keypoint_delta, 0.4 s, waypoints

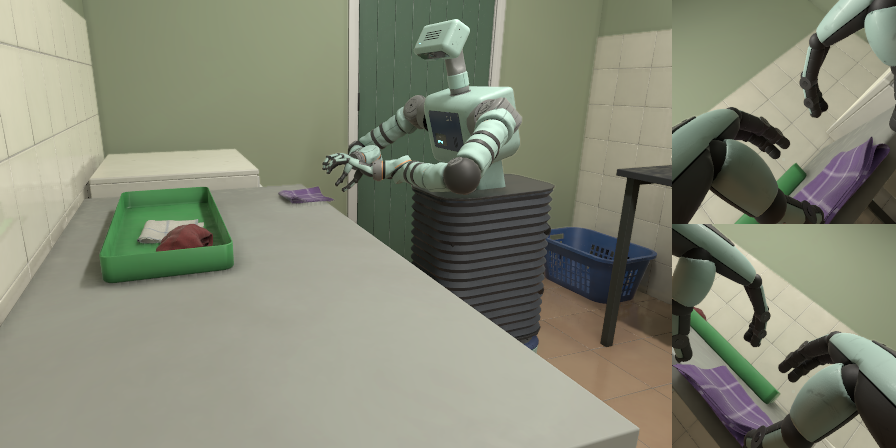R -12 290 1583, -56 63 -54, -46 -78 -43, 60, tips 12 3 104, 18 76 105, 3 76 105. L 4 290 1506, -77 63 8, 63 78 -7, 59, tips 12 -3 105, 18 -75 105, 3 -75 106. Base. Camera 346, 0 28 96, 100 0 0

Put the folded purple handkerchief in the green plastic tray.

R504521501499506501491476491t500492500i500508500m500508500 L507522502500506502486475503t500508500i500492500m500492500
